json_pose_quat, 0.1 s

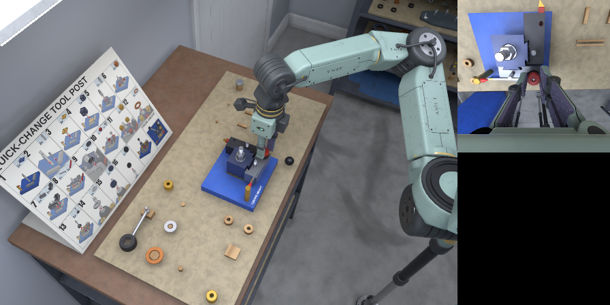R 627 -27 111, 1 0 -100, 3 -100 0, 22. Base. Camera 421 551 906, 28 -53 -80, -87 -48 1
{"arm": {"position": [0.627, -0.027, 0.111], "rotation": [0.001, 1.000, 0.014, 0.003], "gripper": 0.022}, "base": [0.000, 0.000, 0.000]}

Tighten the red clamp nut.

{"arm": {"position": [0.626, -0.027, 0.111], "rotation": [0.001, 0.999, 0.032, 0.003], "gripper": 0.012}}
